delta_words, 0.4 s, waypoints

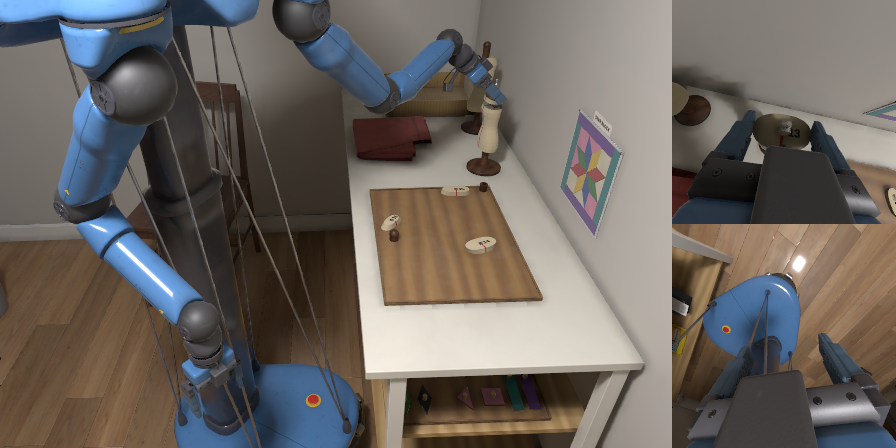R -278 951 711, 0 100 0, -71 0 -70, 94. L 465 626 1534, 70 71 5, 8 0 -100, 79. Base. Camera 1683, -1 58 81, 100 3 0

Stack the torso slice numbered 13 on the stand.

R right 0 L down 17 near 1 tipaway 0 open 14 B500500500
